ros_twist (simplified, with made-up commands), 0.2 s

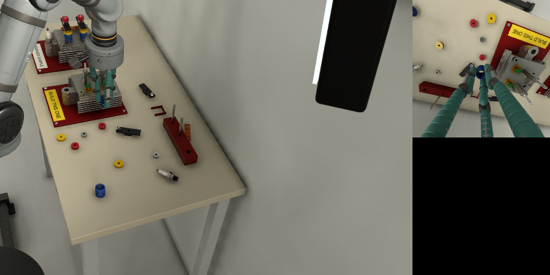R 482 117 968, 0 0 -100, -86 51 0, 24. Base. Camera 224 -830 1808, 40 59 -70, 89 -42 15

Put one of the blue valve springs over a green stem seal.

twist: {linear: {x: 0.063, y: 0.212, z: 0.098}, angular: {x: 0.00, y: 0.00, z: 0.00}}
gripper: {position: 0.017}
cmd_vel: {linear: {x: 0.000, y: 0.000}, angular: {z: 0.00}}
